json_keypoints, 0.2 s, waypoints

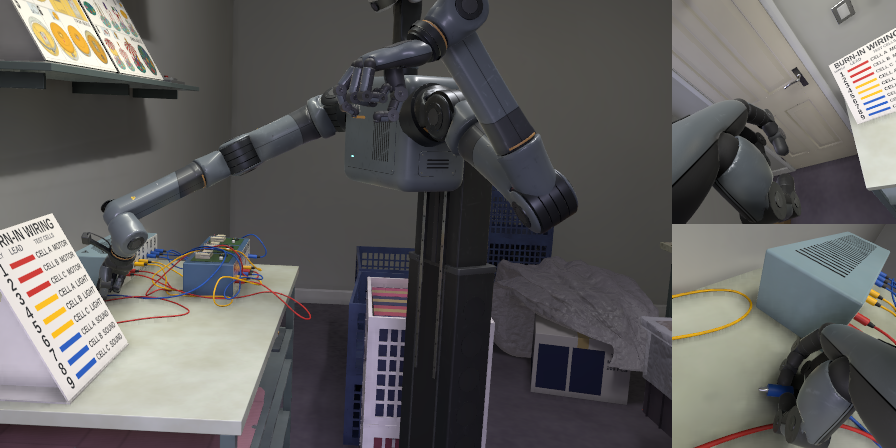R 653 -410 820, 31 -2 -95, -24 -97 -6, 0, tips 15 34 106, 25 54 108, 6 45 64, -13 42 58. L 392 440 1297, 20 -2 -98, -97 11 -20, 10, tips 18 -28 107, 26 -65 109, 6 -44 75, -13 -40 67. Base. Camera 924 1380 1307, -45 -88 -16, -89 45 4
{"right": {"points": [615.8, -407.8, 933.7, 655.8, -400.7, 820.3, 651.0, -420.1, 819.2], "thumb": [15.1, 34.5, 106.3], "index": [24.6, 54.2, 108.3], "middle": [5.6, 45.0, 64.3], "ring": [-13.4, 41.8, 57.6]}, "left": {"points": [368.6, 442.7, 1414.2, 377.8, 441.5, 1293.6, 407.1, 438.3, 1299.6], "thumb": [17.6, -27.7, 107.3], "index": [25.6, -64.8, 108.7], "middle": [5.6, -43.9, 74.6], "ring": [-13.1, -39.7, 66.9]}, "base": [0.0, 0.0, 0.000]}

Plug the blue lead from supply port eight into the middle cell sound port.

{"right": {"points": [597.9, -386.1, 1025.2, 642.9, -391.1, 913.6, 633.3, -408.7, 912.4], "thumb": [18.2, 42.5, 103.2], "index": [24.6, 47.9, 104.7], "middle": [5.6, 44.9, 63.3], "ring": [-13.4, 42.8, 56.7]}, "left": {"points": [367.9, 442.7, 1414.9, 377.0, 441.5, 1294.3, 406.5, 438.3, 1300.3], "thumb": [17.3, -28.1, 106.7], "index": [25.5, -65.3, 108.3], "middle": [5.6, -43.9, 74.5], "ring": [-13.4, -40.5, 66.4]}}
